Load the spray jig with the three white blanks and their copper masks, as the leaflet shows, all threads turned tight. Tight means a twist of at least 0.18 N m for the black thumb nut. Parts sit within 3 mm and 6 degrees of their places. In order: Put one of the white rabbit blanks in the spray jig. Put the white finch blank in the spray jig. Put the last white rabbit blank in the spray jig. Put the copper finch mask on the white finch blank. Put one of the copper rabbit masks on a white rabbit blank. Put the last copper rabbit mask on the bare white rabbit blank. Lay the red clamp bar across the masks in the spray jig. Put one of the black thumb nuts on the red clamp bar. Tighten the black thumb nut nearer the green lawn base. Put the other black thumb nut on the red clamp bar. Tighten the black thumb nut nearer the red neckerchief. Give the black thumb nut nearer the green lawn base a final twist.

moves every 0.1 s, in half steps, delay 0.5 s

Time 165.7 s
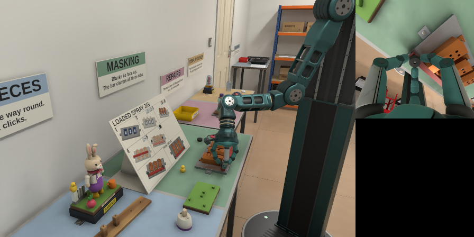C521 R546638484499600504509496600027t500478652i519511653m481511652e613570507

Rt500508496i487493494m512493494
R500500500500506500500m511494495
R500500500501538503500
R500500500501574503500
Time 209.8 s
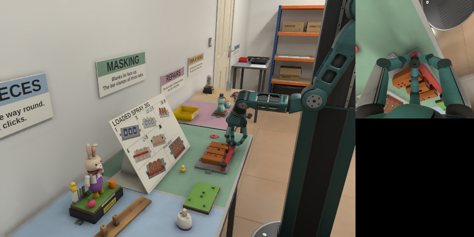C521 R566639533496600497486496401022t500481652i516509652m483510652e625569493

R500498500495614497500
R500498500495614497500
R500498500496614495500
R500498500495616497500t500508497i490493495
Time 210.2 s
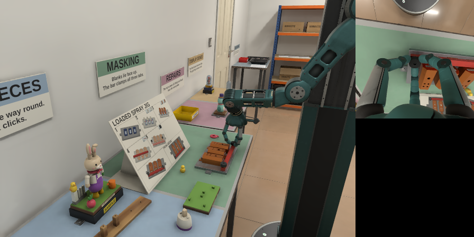C521 R566639533496600498416496446022t500481652i516510652m483510652e610561501

R500498500496616498500i490493495
R500498500496616498500t500509496i489493494
R500498500496614498500i489493494
R500498500495616497500i489493494
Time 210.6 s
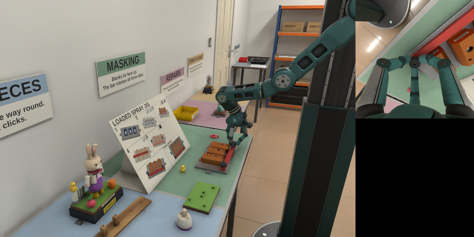C521 R566639533496600498404497527021t500481652i516509652m483510652e604553511

R500498500495616497500i489493494
R502498501496614498500
R502498501496616498500
R502498501496616498500
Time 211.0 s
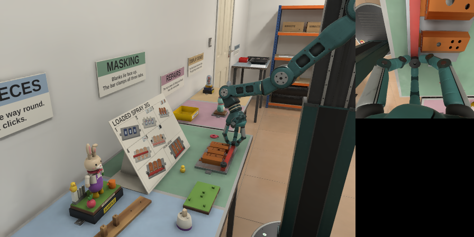C521 R566639533497600498456500590022t500481652i517510653m483510652e611557514

R503498499496614498500
R503498499496614498500
R503500499496616498500
R503498499499608497500
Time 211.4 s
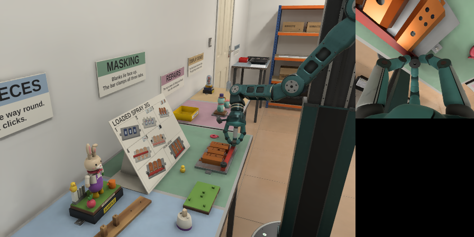C521 R566639533497600498538503592022t500481652i517510652m483510652e624566507

R503498499499600497500i490492495
R501498498499582497500i490492495m510494495
R500498500500546500500i490492495
Ri489492494
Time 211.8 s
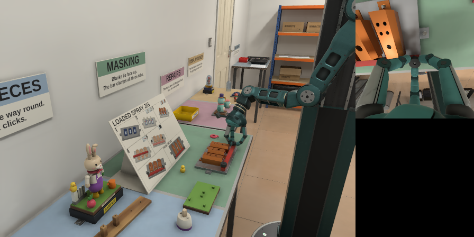C521 R566639533497600497595504532022t500481652i516510652m483510652e635572497

R500498500503502499500i489492494m510493495
Rt500507497i492493495m508495496
Rt500506497i493494496m507495496
Ri493494496
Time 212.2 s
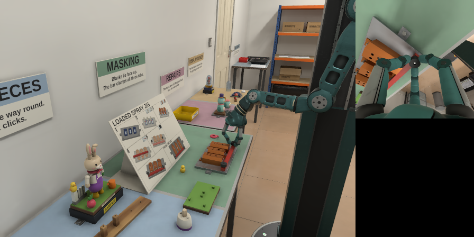C521 R566639533496600497594502467022t500481652i517510653m483510652e639573492

Ri493494496
R501496498i493494497m507495497
R501496498498500499500i493494497m507495497
Ri492493496m507495497
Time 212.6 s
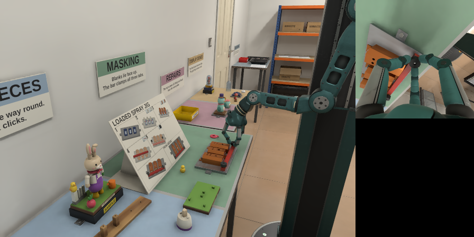C521 R566639533496600498594503465022t500481652i517510652m483510652e639573491

Rt500508497i491492495m508495496
Rt500506498i492493496m507495497
Ri493494496m506496497
R502492501t500503499i497497499m503498499
R502484501t500500499i501500500m499500500
R500482500498472499500t500499500
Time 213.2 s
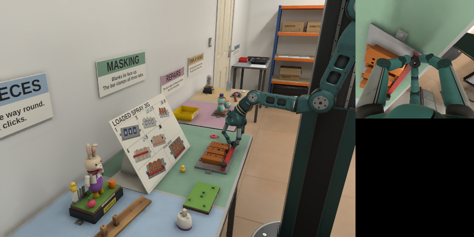C521 R566639533497600497594502465022t500481652i517510653m483510653e639573491

R500486500496434495500t500498500i501501500m499501500
R500494500496408495500t500497500i503502500m497502500
R499498502496394498500t500497500
R499500502498386504500
R499498502496384507500
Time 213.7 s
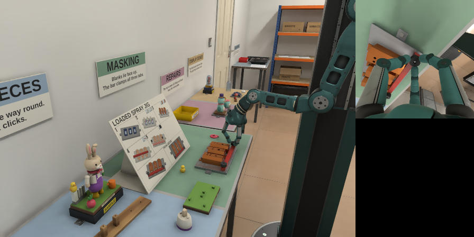C521 R566636533497600497596502472024t500480652i518510653m483510653e638573492

R499500502496384507500
R499500502498384508500
R500500500497384505500
R500498500497384505500
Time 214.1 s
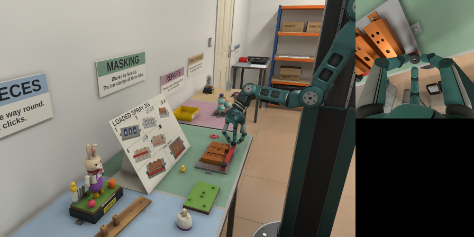C521 R566636533502600495589500545030t500477652i520512653m480512653e630570501

R498498499497384505500
R500500500497386505500
R500498500499386506500
R499498497498384508500
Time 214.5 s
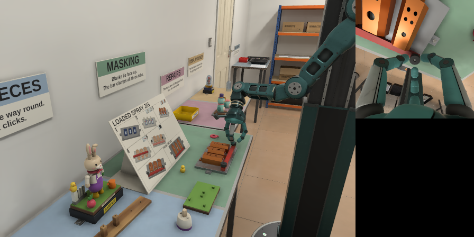C521 R566636534502600495525505597031t500477653i521512653m480512653e618562512

R499500497497384505500
R501500498497384505500
R501500498499384506500
R501500498499384506500
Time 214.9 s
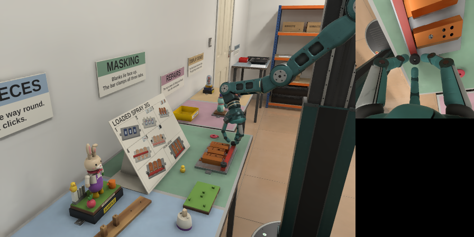C521 R566636534501600495444505583031t500477653i521512653m479512653e604551516

R501500498499384506500
R501500498499386506500
R503500499499384506500
R502500501499384506500
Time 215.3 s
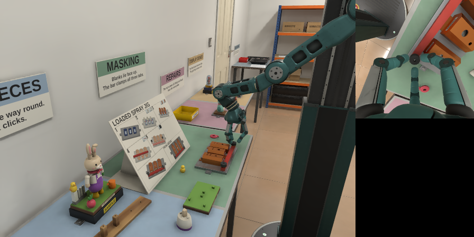C521 R566636534501600494401502512031t500477653i521512653m479512653e601552510

R503506499501384507500
R504516497505384512500
R504522497508402515500
R503514499506446510500
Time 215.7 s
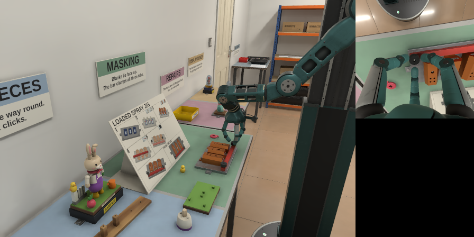C521 R566635533501600494426497433031t500477653i521512653m479512653e611562500

Ri500500499
hold
hold
hold
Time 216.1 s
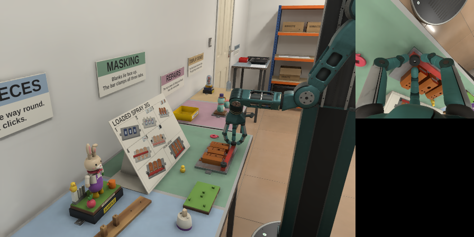C521 R566638533498600497497497400030t500477653i521512653m480512653e627570492

hold
R501502498m498501500
hold
hold
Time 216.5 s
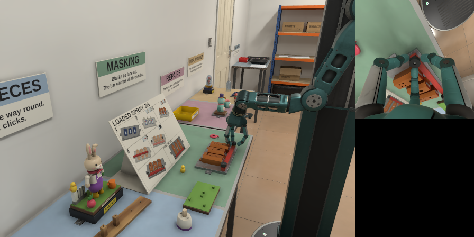C521 R566639534497600498505498400030t500477652i521512652m481511652e629571492

R498502499t500502500i499500500m499500501
Rt500507500i494497500m505497501
Rt500511500i490494500m509495501
Rt500503500m499501500
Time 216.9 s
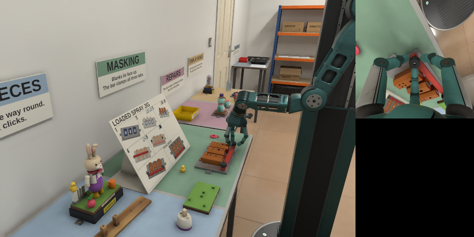C521 R566639533497600498504498400030t500477652i521512652m481511652e629571492

Rt500506496i493496496m508495495
Rt500514491i483490488m518489487
R500502500498502499500t500519489i479488484m524486484
R500500500498538499500t500515493i484491490m518489490
R500500500496584498500
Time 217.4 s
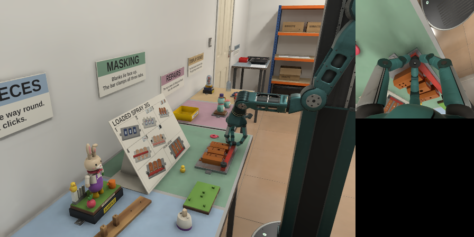C521 R566639533496600498504498400023t500481654i517510654m482510654e629571492

R499500497495608497500
R498500499495614497500t500515493i483490490m519489489
R500500500496616495500t500517491i481489488m521487487
R500500500496618495500t500519490i478488486m523486485
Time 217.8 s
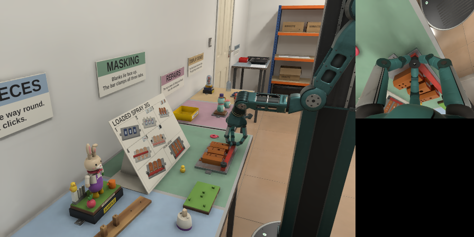C521 R566639533497600497494497400021t500481652i516509651m483510651e627570492

R498498499496616495500t500520489i477487485m524485484
R500498500495616497500t500516492i482490489m519488488
R500498500495616497500t500515493i483491490m518489490
R500498500495616497500t500517492i481489488m520487488
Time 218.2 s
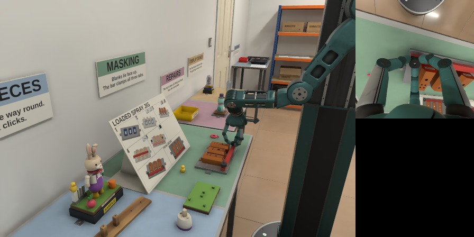C521 R566639533496600497423495437021t500482652i516509651m484509651e614564499

R500498500495616497500t500518491i478488486m523486485
R500500500496616495500m523486485
R500498500496616495500t500518490m523486485
R500498500496616498500t500514493i483491490m518489490
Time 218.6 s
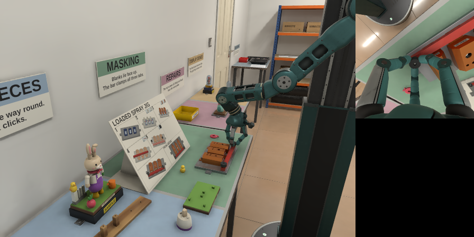C521 R566639533496600498401497516020t500482651i516509651m484509651e604555508

R500498500496616498500m518489490
R500498500496618498500t500517492i480489488m520487488
R500500500495618497500t500519490i478488486m523486485
R500500500495616497500t500520489i477487485m524485484
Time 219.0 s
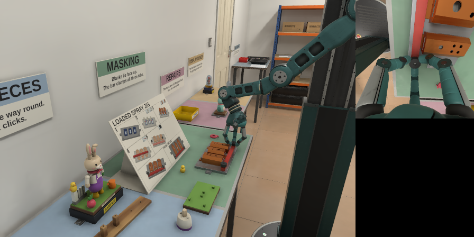C521 R566639533497600498447500585020t500482652i516509651m484509651e608555514

R500500500496616498500m524485484
R503498499496618498500m524485484
R503498499496618498500
R501500498496618498500
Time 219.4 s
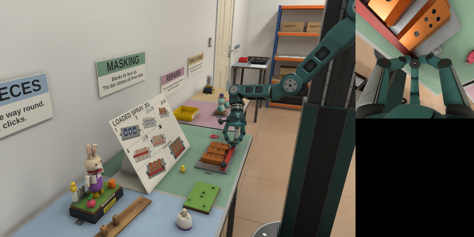C521 R566639533497600498529503596020t500482652i516509651m484509651e621564510

R502500501497610496500
R502500501496602498500
R502500501498584499500i476486484m522486485
R500500500500546500500
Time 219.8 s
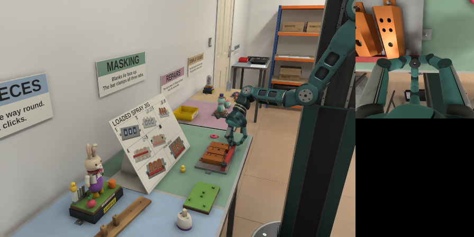C521 R566639533497600497591504541020t500482652i516509651m484509651e633571499

hold
hold
Rt500517491i479488488m519488488
Rt500507497i491495496m509495496
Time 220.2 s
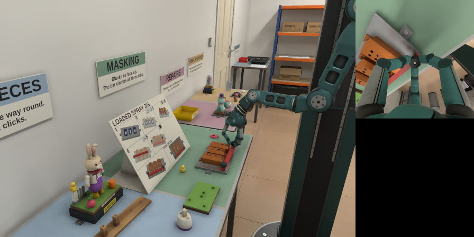C521 R566639533496600497596503471020t500482652i517510651m485509651e638573492

R500498500t500499500i501500500m500500501
Rt500499500m499500500
Rt500499500i501501500m499501500
Rt500498500i501501500m499501499
Ri502501499m499501499
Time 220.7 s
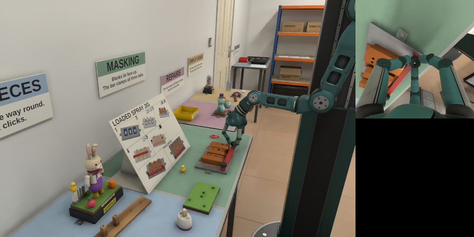C521 R566639533496600497594503466020t500482652i517510651m484509651e639573491

Rt500498499m499501499
hold
Rt500499500i500500501m499501501
Rt500498501i501500501m498501501
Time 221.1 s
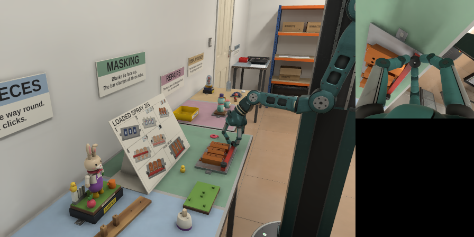C521 R566639533496600497594503465026t500478652i519511652m482510652e639573491

Rm498501501
R502498501
R502482501
R500462500501498498500i501501501
R492456489505476494500
R482462475512448486500
R473474465517428484500
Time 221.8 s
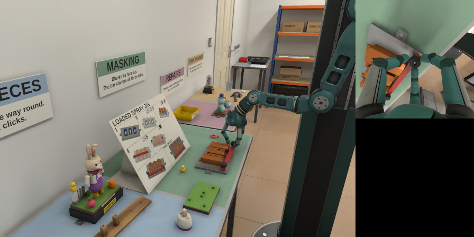C521 R566639533496600497594503465031t500476652i521512652m479512652e639573491

R467484464517418484500
R464490461516412486500
R461492462515410488500m499501501
R464494461514410487500
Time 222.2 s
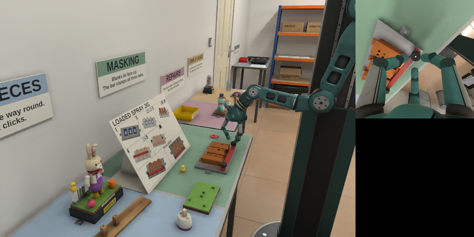C521 R565631531501600501598499483032t500475652i522513653m479512652e637573492

R466494462511410488500
R467496464509410487500
R470498466507410486500
R474498468505410487500
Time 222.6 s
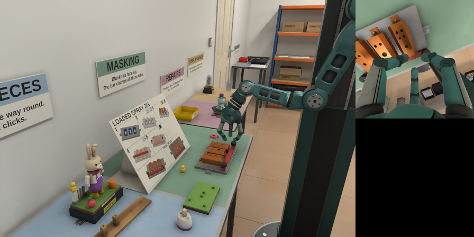C521 R557628523506598518589487543033t500475652i522513653m479512652e630571493

R476498469503410486500
R476498469503412486500
R477498467501410485500
R475500466499410486500
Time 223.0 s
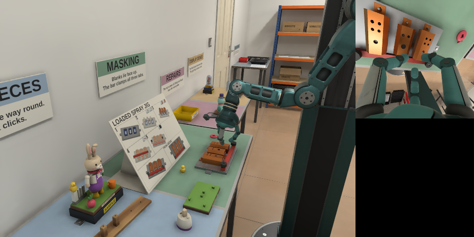C521 R550627516500596528542475587033t500475652i522513653m478513653e620568493

R471500465497410485500
R466500462498410483500
R464498461499410481500
R466498462502410483500
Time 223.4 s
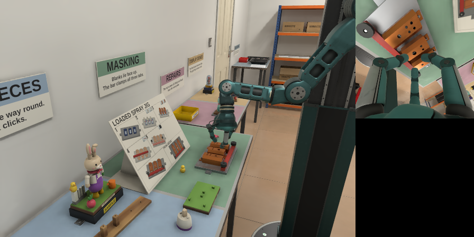C521 R545627509492596527477471593033t500475652i522513653m478513653e609562493

R473498461503410486500
R485500460503410486500
R498504461502410488500
R517512459498410487500
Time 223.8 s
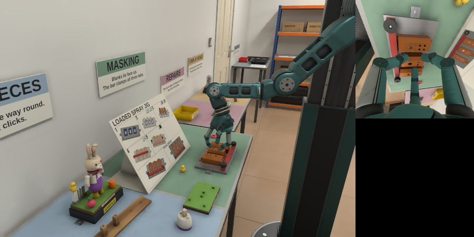C521 R538627501488597519421479558033t500475652i522513653m478513653e594552491

R538520459497410485500
R550530465497424485500
R557540473496442486500
R540542485497466492500
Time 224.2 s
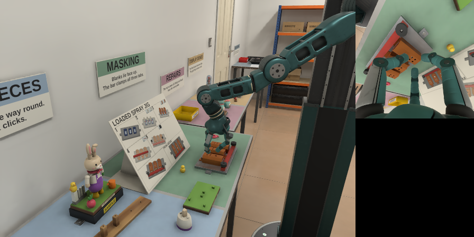C521 R534627493487598513401488496033t500475652i522513653m478513653e584541483

R516540495499486497500
R500524500
R498510499
hold
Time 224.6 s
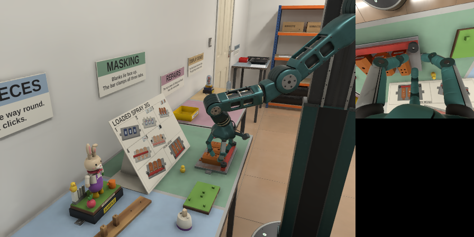C521 R544633485493600504417497444033t500475652i522513653m478513653e595552477

hold
hold
hold
R499498502
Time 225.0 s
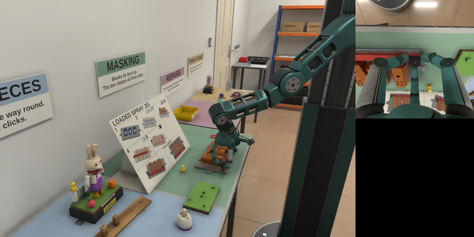C521 R546639484494600504421498439033t500475652i522513653m478513653e594552477

hold
hold
hold
Rt500504500i496497500m505497500
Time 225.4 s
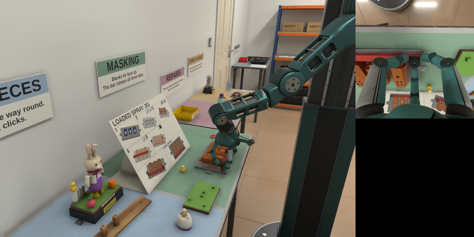C521 R546639484494600504421497439033t500475652i522513653m478513653e594552477

Rt500505500i495497500
Rt500505500i495497500m505497500
Rt500505500i495497499m506497499
Rt500502499i496498498m504498498
Rt500512494i484491491m516491491
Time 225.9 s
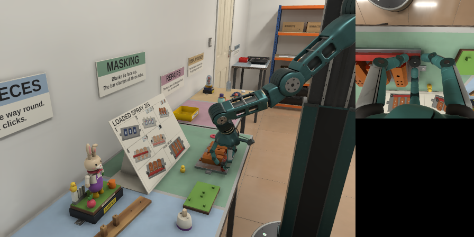C521 R546639484494600504421497439032t500476652i521512653m479512653e594552477

Rt500519490i476486485m524486485
Rt500518491m523487486
R500498500498518499500t500519490i474485484m525486484
R500500500496558503500t500522488i472484481m527484481
R500500500494594503500t500524486i469482478m530483478
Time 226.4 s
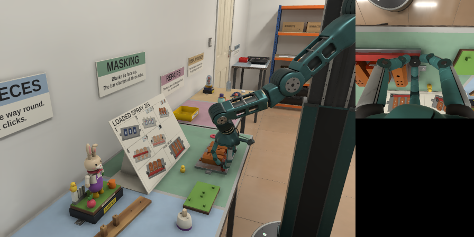C521 R546639484494600504421497439023t500480653i518510653m483510653e594552477

R500500500494608503500
R500500500494610503500
R498500499494612503500
R498500499494612503500
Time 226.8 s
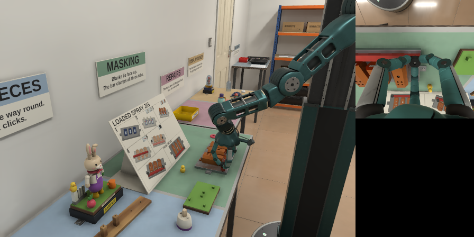C521 R546639484494600503415497447021t500481652i517510652m484509652e591549478

R497500501493610505500
R499500502493610505500
R499500502493612505500
R500500500495612506500
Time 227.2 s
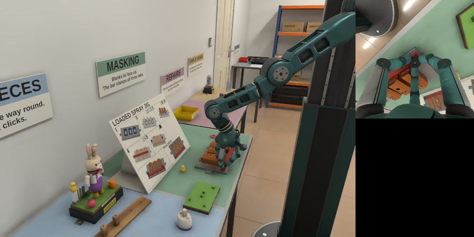C521 R546639484494600504403494522020t500482651i516509652m485509652e589547485

R500500500495612506500
R500500500493612505500
R499500502493612505500
R499500502495612504500
